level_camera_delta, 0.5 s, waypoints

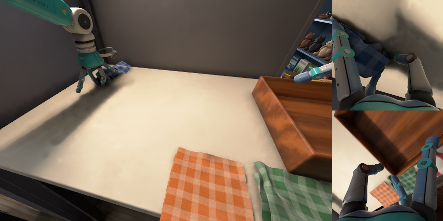R 310 108 172, 7 96 27, -25 28 -93, 26, tips 0 -20 123, 90 0 114, 0 20 123, -96 0 109. L -279 264 496, 1 100 0, 86 -1 -51, 24, tips 0 19 123, 95 0 109, 0 -19 123, -90 0 114. Base. Head 14 40. Camera 280, 0 65 76, 100 0 0

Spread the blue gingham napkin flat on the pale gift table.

R500500500500500500499t500500500i503500497m500500500r500500500 L501501501500500500501t500499499i501500499m500500500r496500497 B500500500 E500500
